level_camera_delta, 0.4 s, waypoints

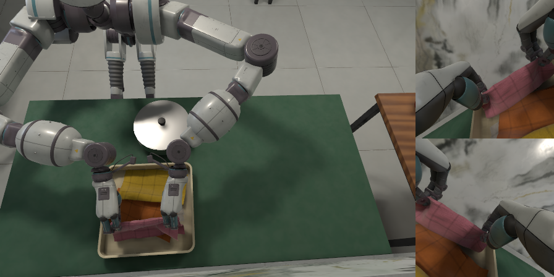R -263 948 111, 6 88 -46, 11 -47 -88, 0, tips 22 51 152, 28 69 154, 6 64 152. L -78 949 124, 0 88 -47, 1 47 88, 0, tips 23 -53 151, 28 -71 155, 6 -65 153. Base. Camera 1850, 5 90 42, 100 -5 0

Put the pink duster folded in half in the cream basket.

R499517517499500500500t503525489i501481492m500496498 L499517518499500501500t502478490i502520492m500505498 B500500500
